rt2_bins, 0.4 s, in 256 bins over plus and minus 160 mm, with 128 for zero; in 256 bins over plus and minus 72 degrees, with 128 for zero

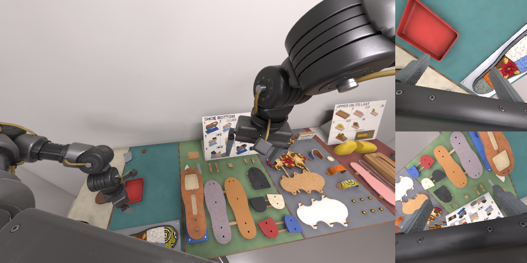R 378 -81 1261, 0 0 -100, 0 100 0, 110. L 263 379 928, 0 0 -100, -65 -76 0, 110. Base. Camera 130 18 1577, 69 15 -71, 22 -98 0

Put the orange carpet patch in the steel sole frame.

1 128 128 128 128 128 128 0 128 128 128 128 128 128 1 128 128 128
